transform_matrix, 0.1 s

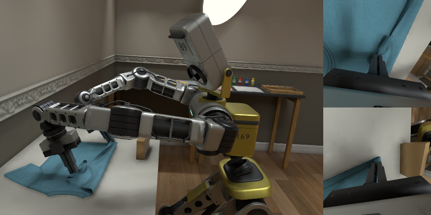R 437 -78 808, -55 1 -84, -84 1 55, 5. L 510 193 814, -38 0 -93, -93 1 38, 3. Base. Camera 245 977 1255, -1 -96 -27, -100 0 6
right matrix: -0.017 -0.837 -0.547 0.437 -1.000 0.012 0.013 -0.078 -0.004 0.547 -0.837 0.808; gripper: 0.005
left matrix: -0.011 -0.925 -0.379 0.510 -1.000 0.010 0.005 0.193 -0.001 0.379 -0.925 0.814; gripper: 0.003
base: 0.000 0.000 0.000

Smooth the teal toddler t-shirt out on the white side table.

right matrix: -0.018 -0.828 -0.560 0.437 -1.000 0.013 0.012 -0.077 -0.003 0.560 -0.829 0.807; gripper: 0.007
left matrix: -0.012 -0.921 -0.388 0.511 -1.000 0.009 0.009 0.193 -0.005 0.388 -0.922 0.807; gripper: 0.001
